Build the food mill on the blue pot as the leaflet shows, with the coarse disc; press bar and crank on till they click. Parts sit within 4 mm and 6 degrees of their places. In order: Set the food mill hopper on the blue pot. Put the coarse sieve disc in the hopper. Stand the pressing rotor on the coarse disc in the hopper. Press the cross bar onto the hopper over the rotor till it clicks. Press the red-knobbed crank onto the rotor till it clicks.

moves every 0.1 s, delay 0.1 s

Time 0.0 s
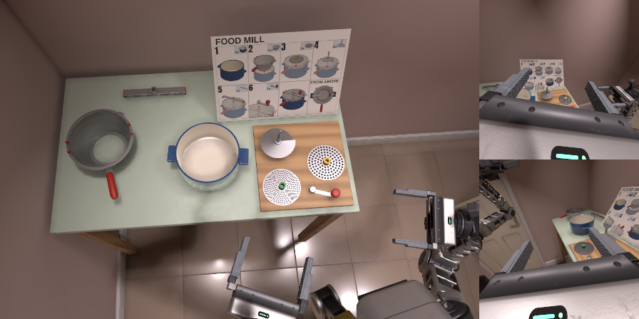C569 R597718297401507515514496599110e653784274 L520669272529507595595509471110e456719217

hold
R500498500 L500498500
R500492500e500492500 L500492500e500492500
R500485500e499484499 L500485500e500484500
R500479500e500479500 L500479500e500479500
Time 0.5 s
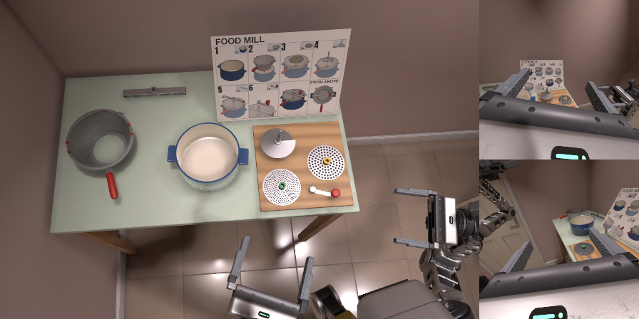C569 R597716297401507515514496599110e653783274 L520667272529507595595509471110e456718218

R500474500e503475504 L500474500e501475501
R500474500e503475504 L500475500e501475501
R500479500e500479500 L500479500e500479500
R500480500e499480499 L500480500e500480500
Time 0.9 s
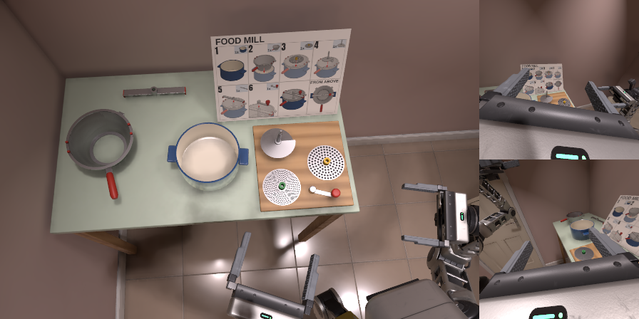C569 R597704297401507515514496599110e654772275 L520656272529507595595509471110e456707218

R500480500e499480500 L500479500e500479500
R500480500e500480500 L500480500e500480500
R500481500e500481499 L500481500e500481500
R500481500e499481499 L500482500e500481500
